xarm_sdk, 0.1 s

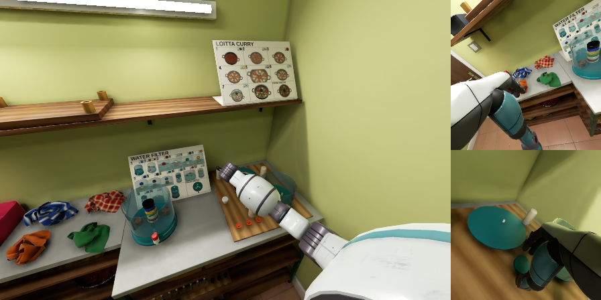R 660 -534 48, 1 -7 -100, 8 -99 7, 61, tips 21 17 153, 34 98 155, 9 99 155. L 550 372 286, 0 0 -100, -100 0 0, 119, tips 21 13 152, 30 -130 154, 6 -130 154. Base. Head -33 31. Camera 118 -49 761, 72 -47 -52, -55 -84 0
right.set_servo_cartesian([659.7, -534.1, 48.4, 176.0, -0.1, 4.7])
right.set_gripper_position(432)
right.move_thumb(21.1, 17.4, 153.4)
right.move_index(34.0, 98.1, 154.6)
right.move_middle(9.3, 98.6, 154.8)
left.set_servo_cartesian([550.2, 371.7, 286.1, 179.9, 0.0, -89.9])
left.set_gripper_position(850)
left.move_thumb(21.4, 13.5, 151.9)
left.move_index(29.9, -129.6, 153.6)
left.move_middle(5.7, -130.1, 154.5)
base.move(0.0, 0.0, 0.0)
head.move(-33.1, 31.1)

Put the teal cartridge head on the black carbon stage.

right.set_servo_cartesian([660.3, -536.9, 33.4, 175.9, -0.2, 4.8])
right.set_gripper_position(435)
right.move_thumb(21.3, 16.7, 153.4)
right.move_index(34.0, 98.3, 154.6)
right.move_middle(9.2, 99.3, 154.8)
left.set_servo_cartesian([550.1, 371.7, 286.3, 179.9, 0.0, -89.9])
base.move(-0.1, -0.1, 0.0)
